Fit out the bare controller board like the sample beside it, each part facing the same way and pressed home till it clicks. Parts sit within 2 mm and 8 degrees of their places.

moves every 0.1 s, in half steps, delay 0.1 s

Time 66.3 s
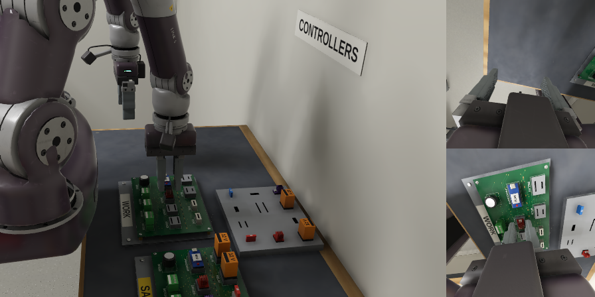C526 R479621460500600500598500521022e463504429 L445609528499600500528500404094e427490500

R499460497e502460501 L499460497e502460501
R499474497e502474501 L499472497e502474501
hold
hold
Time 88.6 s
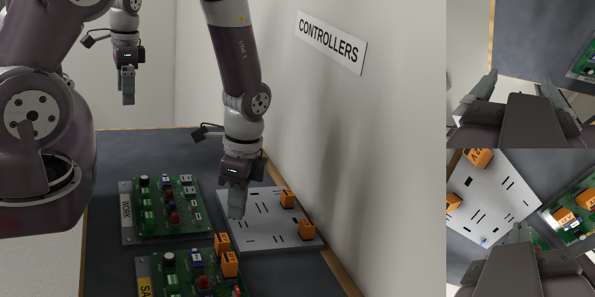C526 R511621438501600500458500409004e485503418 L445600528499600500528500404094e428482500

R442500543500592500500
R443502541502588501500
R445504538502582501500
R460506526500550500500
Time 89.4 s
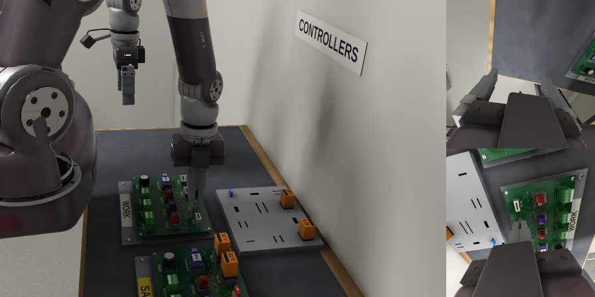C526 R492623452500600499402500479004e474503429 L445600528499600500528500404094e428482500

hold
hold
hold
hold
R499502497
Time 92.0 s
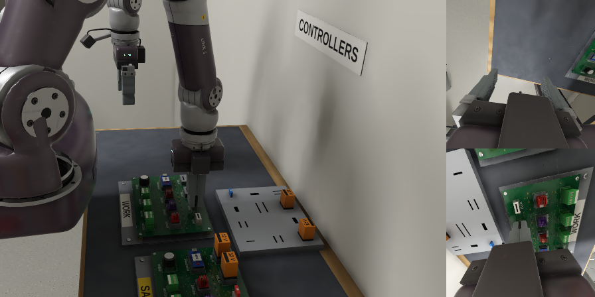C526 R493626452500600500402500479015e475505430 L445600528499600500528500404094e428482500

hold
R499492497
R499482497
R504470501
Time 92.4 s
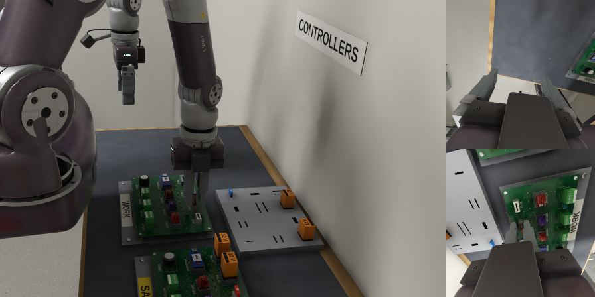C526 R493624452500600500402500479015e475504429 L445600528499600500528500404094e428482500

R513462509
R532466524
R556478542
R569492551
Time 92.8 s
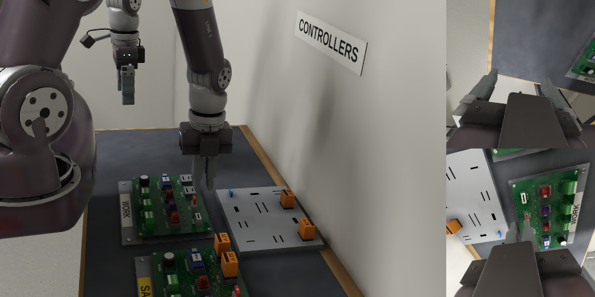C526 R500617458500600500402500479015e476502428 L444600528499600500528500404094e428482500

R567504550
R552512537
R528516519
R512514508
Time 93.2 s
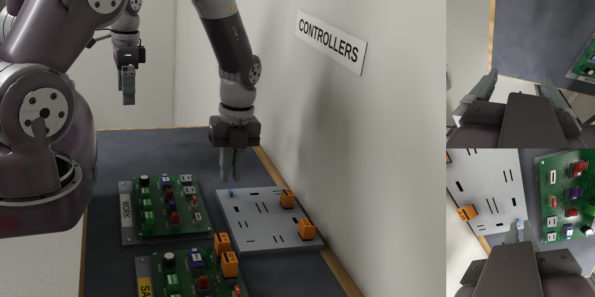C526 R511619466499600499402499479015e481508432 L445600528499600500528500404094e428482500

hold
hold
hold
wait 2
R498512499
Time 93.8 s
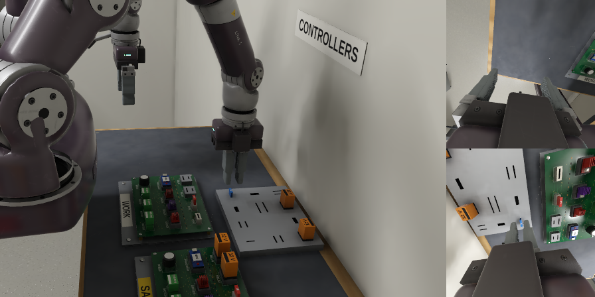C526 R511620467500600500402500479015e482510433 L445600528499600500528500404094e428482500

R498524499501502498500
R499532497
R499532497
R499526497
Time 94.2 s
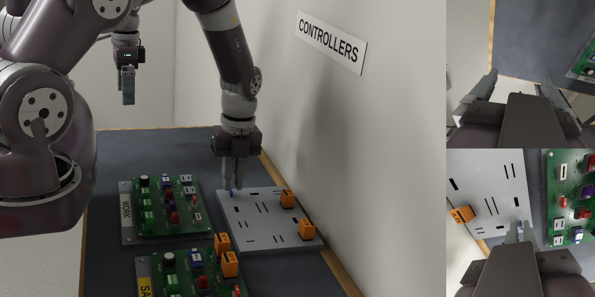C526 R512625467500600500402500480015e483513434 L445600528499600500528500404094e428482500

R498516499
hold
hold
R499498497
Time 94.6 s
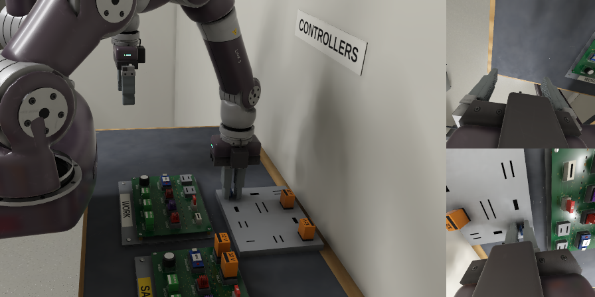C526 R511629467500600500402500480015e484516435 L445600528499600500528500404094e428482500

R499500497500500500485
hold
hold
hold
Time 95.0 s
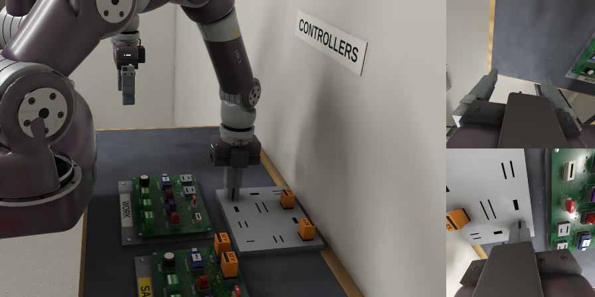C526 R511629467500600500402500480004e484516435 L445600528499600500528500404094e428482500

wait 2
R498490499
R498480496
R493468488
R487464477
R473472458
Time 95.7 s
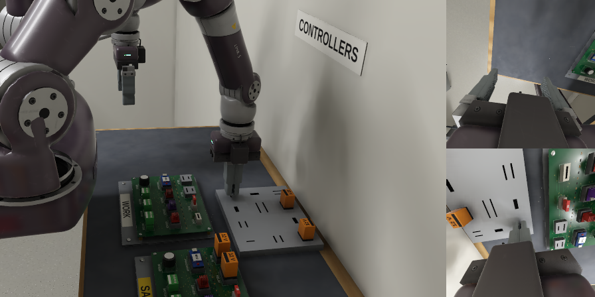C526 R511625466501600500402501480004e483513434 L445600528499600500528500404094e428482500

R459482436
R453490423
R451498419499498502500
R455502427
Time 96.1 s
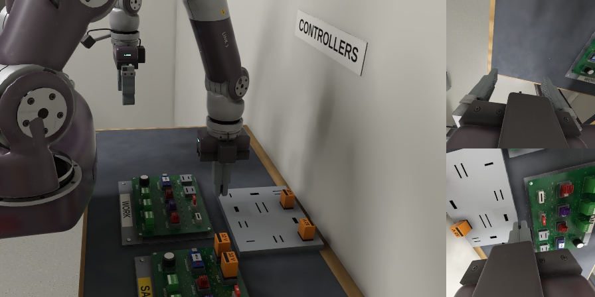C526 R504621454501600500402501480004e479504427 L445600528499600500528500404094e428482500

R464504439
R475506459
R486506478
R494504491
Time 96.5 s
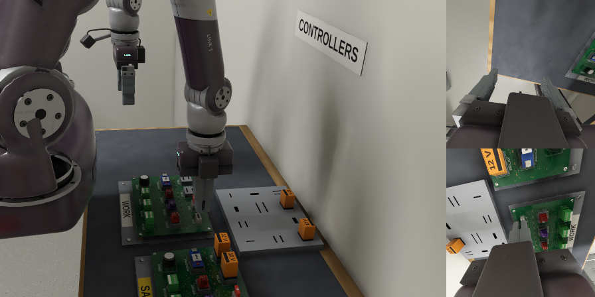C526 R496622441500600500402500479004e477501422 L445600528499600500528500404094e428482500

hold
hold
R499498497
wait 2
R499500497
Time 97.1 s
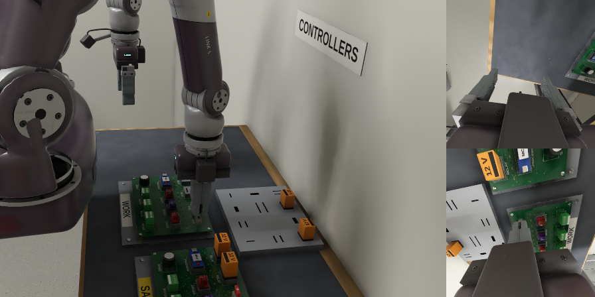C526 R495623440500600500402500479004e477501422 L445600528499600500528500404094e428482500

R498504496
R497508498
R498512499
R498512496
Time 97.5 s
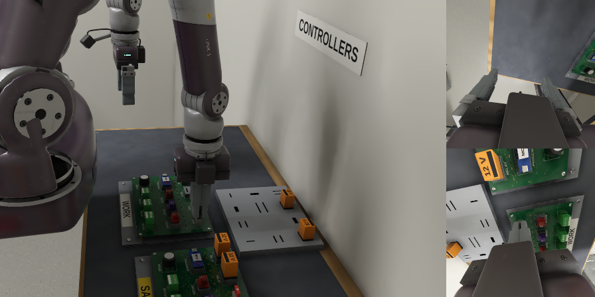C526 R495625440500600500402500479004e478502423 L445600528499600500528500404094e428482500

R498512496
R498512496
hold
hold
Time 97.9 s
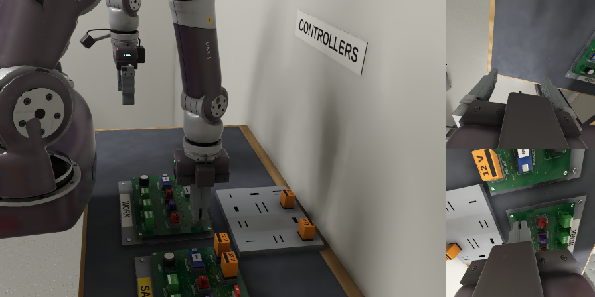C526 R495626440501600500402501479004e478503423 L444600528499600500528500404094e428482500

hold
R498510496
R498514496
R498516496
R498518496
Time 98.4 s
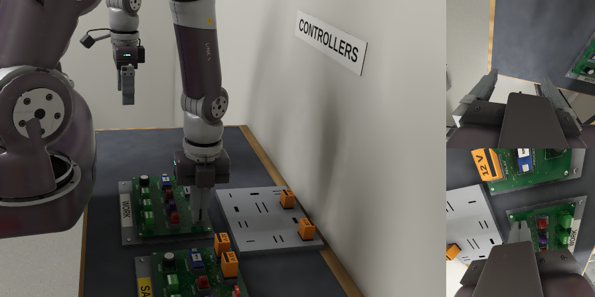C526 R495626440501600500402501479004e478503423 L444600528499600500528500404094e428482500

R498520496
R498518496
R498508496
R498498496
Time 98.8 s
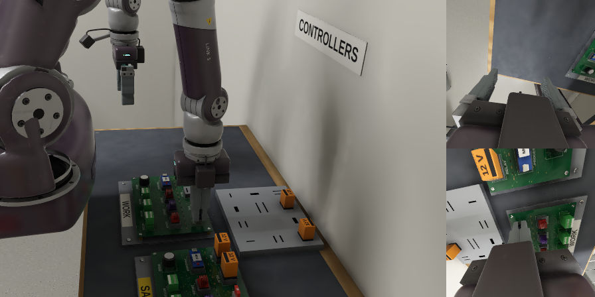C526 R495626440501600500402501479004e478503423 L444600528499600500528500404094e428482500

hold
R498496496
hold
hold
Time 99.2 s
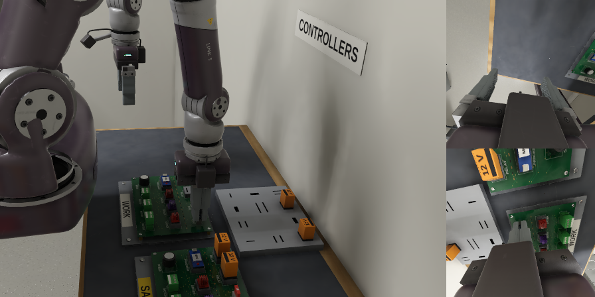C526 R495626440500600500402500479004e478503423 L445600528499600500528500404094e428482500

R498496496500500500511
hold
R498496499
R500488500
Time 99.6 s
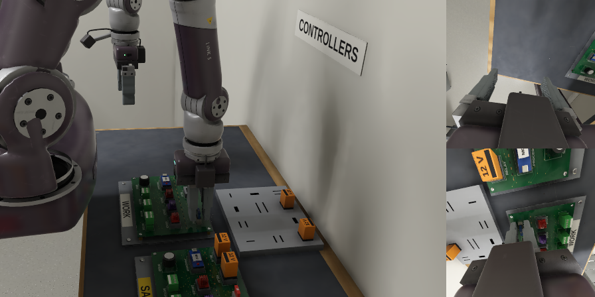C526 R495625440500600500402500479015e478503423 L445600528499600500528500404094e428482500

R503476499
R515466496
R533464494
R562474491
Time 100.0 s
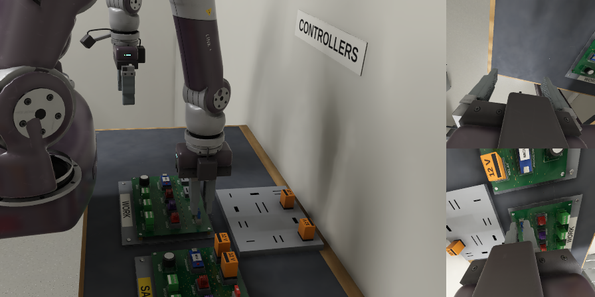C526 R497621440500600500402500479015e477500421 L445600528499600500528500404094e428482500

R588484487500500500517
R604490486
R611496486
R614500485500502500500
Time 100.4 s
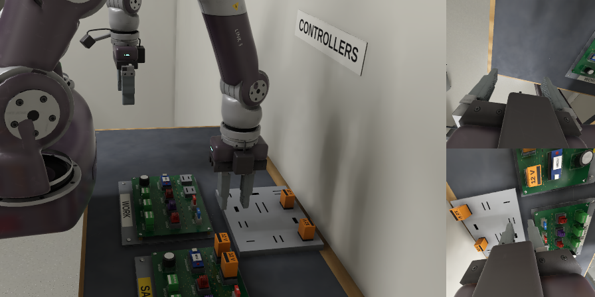C526 R514617438500600500402500479032e484500416 L445600528499600500528500404094e428482500

R609502484
R598508487
R583512488
R554514491
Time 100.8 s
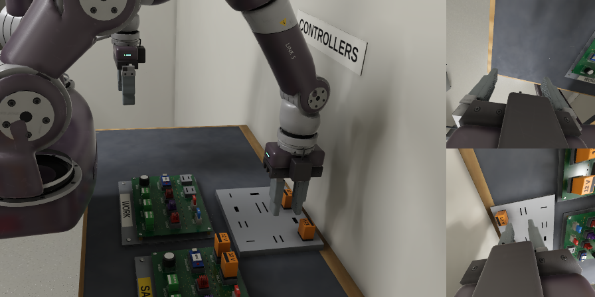C526 R537617435499600500402499480032e496509413 L445600528499600500528500404094e428482500

R531514494
R513508499
hold
hold
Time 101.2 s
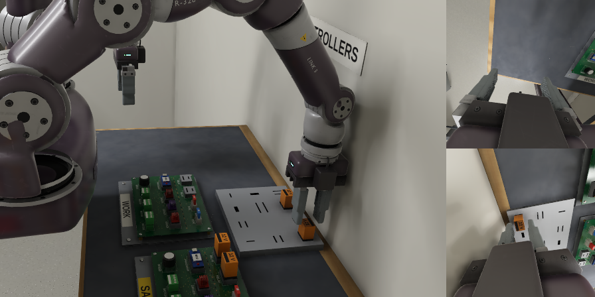C526 R546620434500600500402500480032e501514413 L445600528499600500528500404094e427482500

hold
hold
R500508500
R500516500
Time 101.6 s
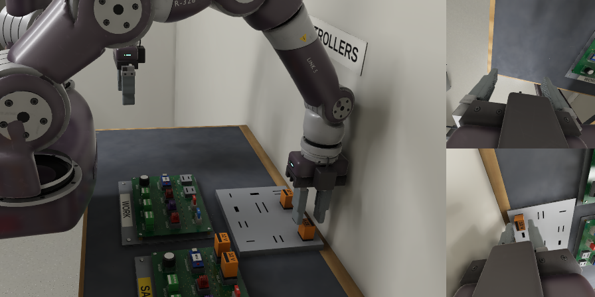C526 R546620434500600500402500480032e501514413 L445600528499600500528500404094e428482500

R500520500
R500520500
R498518499
R499510497
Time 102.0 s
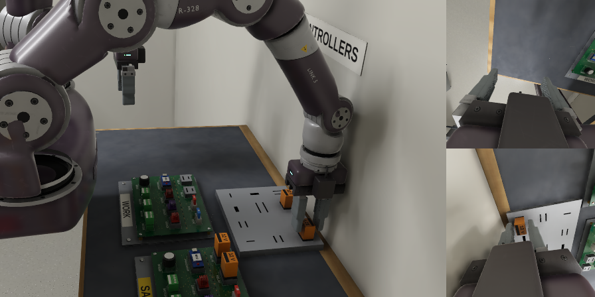C526 R546625434500600500402500480032e502518414 L445600528499600500528500404094e428482500

R499502497
R498500499
R498500499500500500468
hold
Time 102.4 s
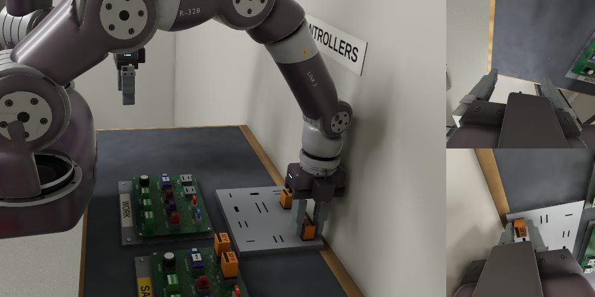C526 R546626434500600500402500480032e503519414 L445600528499600500528500404094e428482500

hold
hold
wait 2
R498488499
R497478501501496498500
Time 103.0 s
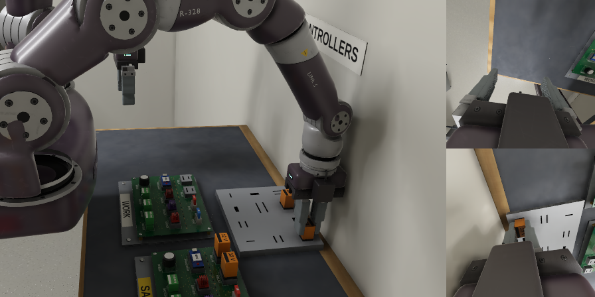C526 R546625434500600500402500480020e502518414 L445600528499600500528500404094e428482500

R488470507501484498500
R476466515500468500500
R459470528499444502500
R448480537499422502500
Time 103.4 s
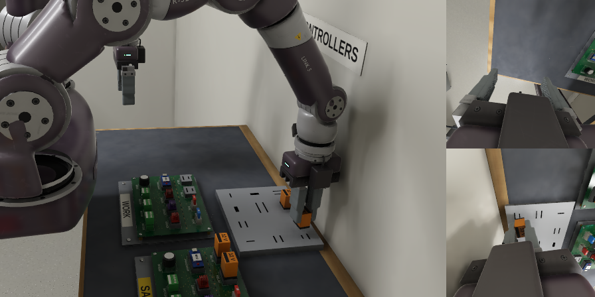C526 R541619438501600500410501456020e498512415 L445600528499600500528500404094e428482500

R443488541502410501500
R442490540502408501500
R442492540501410503500
R442496543501410503500
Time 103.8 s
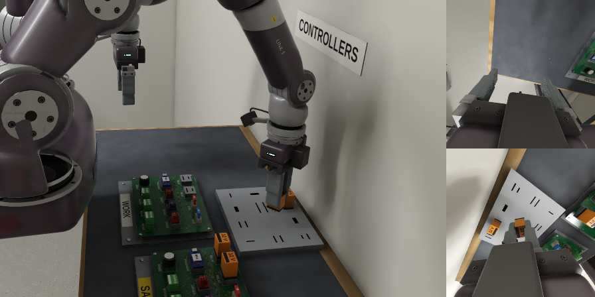C526 R531617446501600500450500413020e493509419 L445600528499600500528500404094e428482500

R442498543501410503500
R443496541502410501500
R442496540502410501500
R442498540502410501500
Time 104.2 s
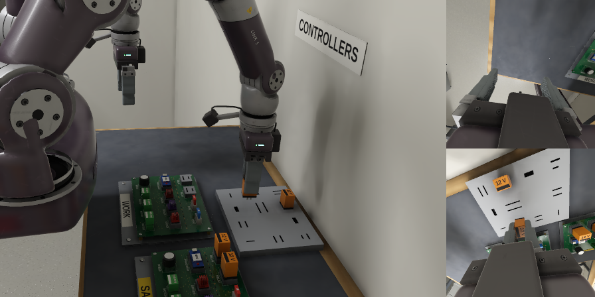C526 R518617456500600500516500401020e486507425 L445600528499600500528500404094e428482500

R442500540502410501500
R442500540501410503500
R443500541501410503500
R443500541502410501500
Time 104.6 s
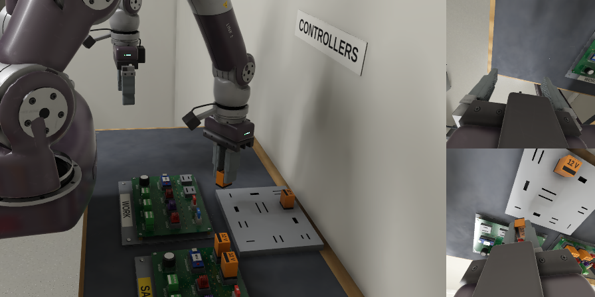C526 R504617466499600500580500441020e477506432 L445600528499600500528500404094e428482500

R443502541502410501500
R442502540502410501500
R444504540502418501500
R450508534500432500500
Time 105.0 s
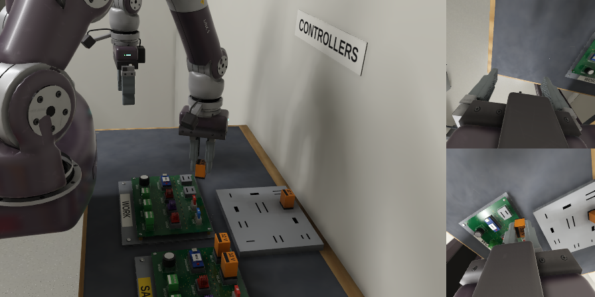C526 R493618475500600500600500495020e472506436 L445600528499600500528500404094e428482500

R463510526500458500500
R478510514502484501500
R491506503
hold
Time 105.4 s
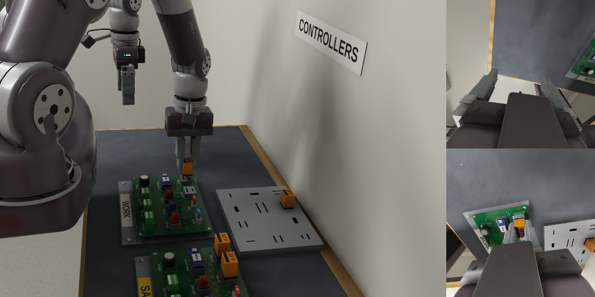C526 R486620480500600499598500522020e467509441 L445600528499600500528500404094e428482500

R499498497
hold
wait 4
R498500499
R498502499
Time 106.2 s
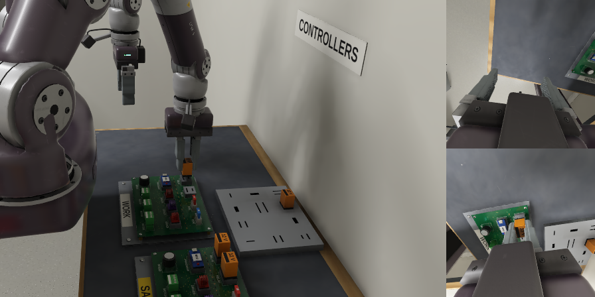C526 R486621480499600500598501521020e467509441 L445600528499600500528500404094e428482500

R498506499
R498512499
R498516496
R498520496
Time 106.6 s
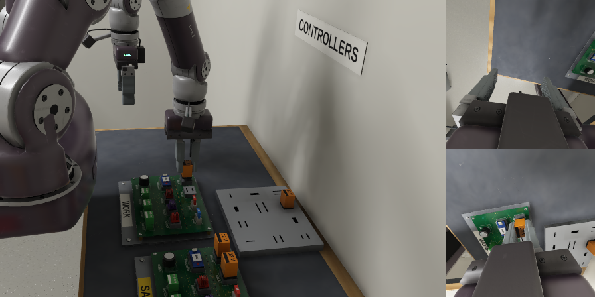C526 R486622480500600500598500521020e468510442 L445600528499600500528500404094e428482500

R498520496
hold
R498510496
R498506496
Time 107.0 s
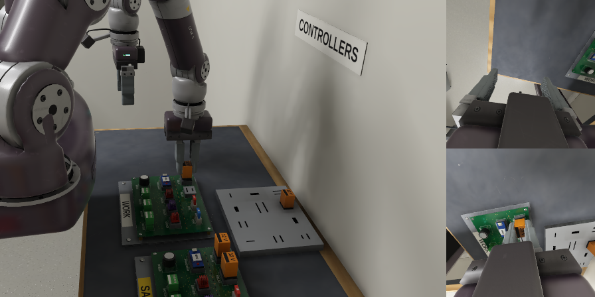C526 R486623480500600500598500521020e468511442 L444600528499600500528500404094e428482500

R498504496
hold
hold
R498512496
R498518496
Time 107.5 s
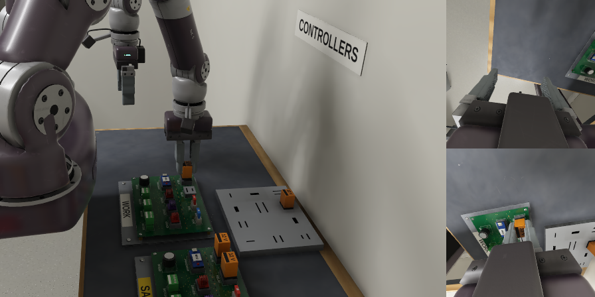C526 R486623480500600500598500521020e468510442 L445600528499600500528500404094e428482500

R498524496
R498530496
hold
R498524496
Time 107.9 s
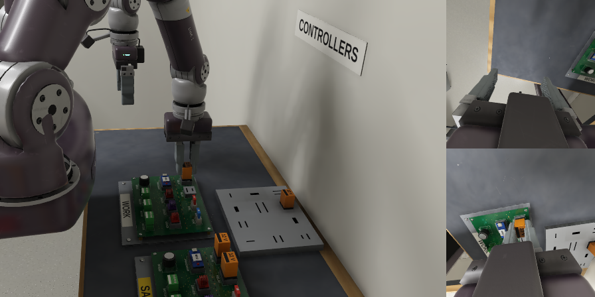C526 R486623480500600500598500521020e468511442 L444600528499600500528500404094e428482500

R498512496
R498500499
R498498499
hold
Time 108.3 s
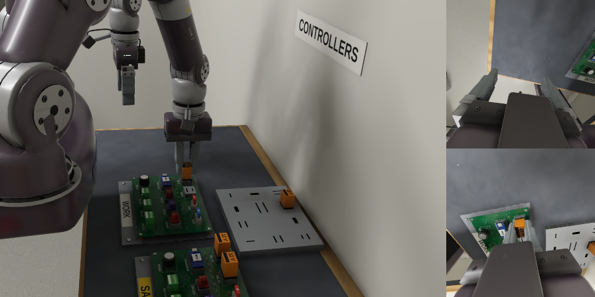C526 R486623480500600500598500521020e468511442 L445600528499600500528500404094e428482500

R498496499
hold
R498496499500502500511
hold
hold
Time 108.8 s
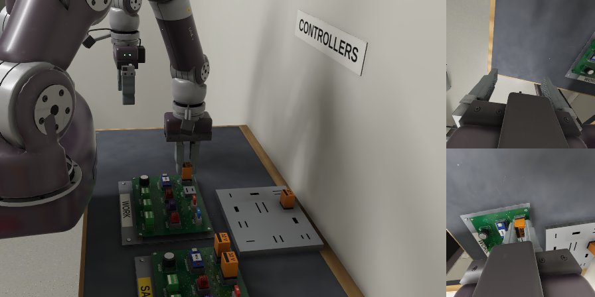C526 R486623480500600500598500521028e468511442 L445600528499600500528500404094e428482500

hold
R499496497
R499480497
R502464497
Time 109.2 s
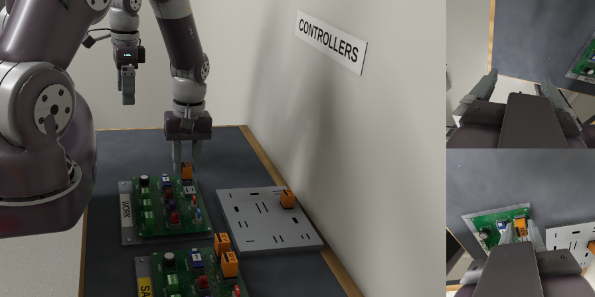C526 R486622480500600500598500521031e467510442 L445600528499600500528500404094e428482500

R514462493
R530472484
R556482478
R578492470
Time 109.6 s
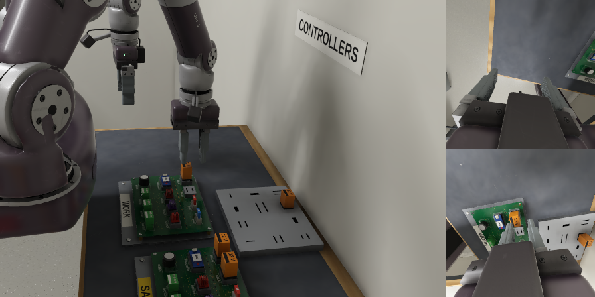C526 R493615477500600500598500521031e470506437 L444600528499600500528500404094e428482500

R591496465
R597498464
R598500462
R596500461
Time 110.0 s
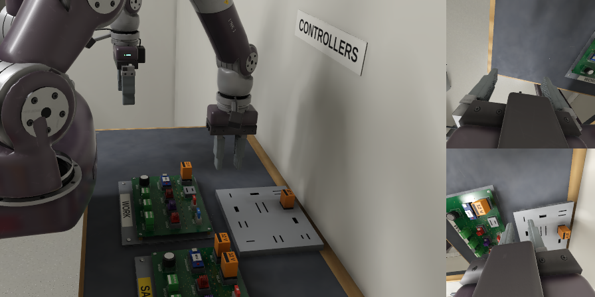C526 R511615471499600500598501521031e479508434 L445600528499600500528500404094e428482500

R598502462
R594508464
R582514468
R566518474
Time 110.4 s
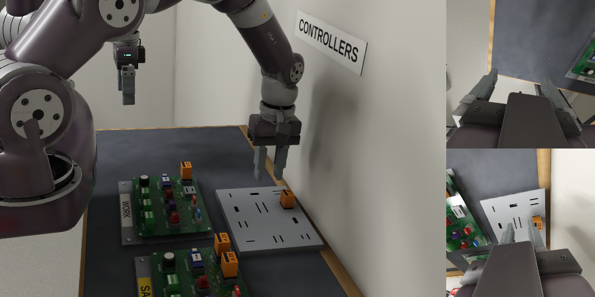C526 R532616464499600500598501521031e490513429 L445600528499600500528500404094e428482500

R541518482
R521516490
R507510497
R501502498
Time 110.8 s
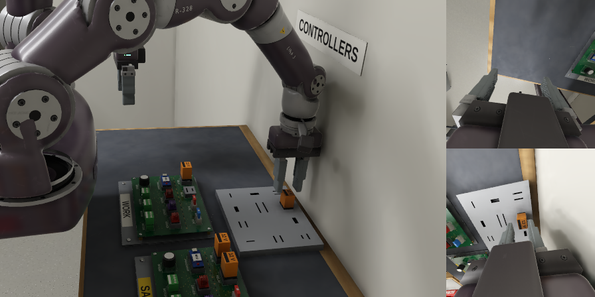C526 R540620460500600500598500521031e496520427 L445600528499600500528500404094e427482500

R498498499500500500500
hold
hold
R498500496
hold
